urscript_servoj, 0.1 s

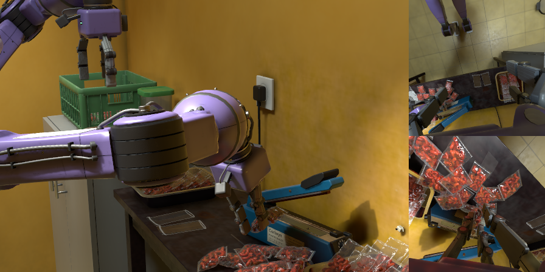R joints 121 79 -82 105 86 -64 32, 696 -166 112, 36 16 -92, -40 92 0, 15. L joints 160 80 -81 111 -53 107 -110, 468 140 374, 0 0 -100, 0 100 0, 128. Torso joints 260. Camera 131 -1220 586, 38 89 -24, 92 -40 -2
servoj([2.1146, 1.3859, -1.4233, 1.8282, 1.4957, -1.1165, 0.5603]) # right
rq_move(225) # right
servoj([2.7870, 1.4019, -1.4097, 1.9354, -0.9170, 1.8619, -1.9177]) # left
rq_move(0) # left
set_torso([0.260])

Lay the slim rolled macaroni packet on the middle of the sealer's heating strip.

servoj([2.1134, 1.3760, -1.4234, 1.8137, 1.4956, -1.1169, 0.5553]) # right
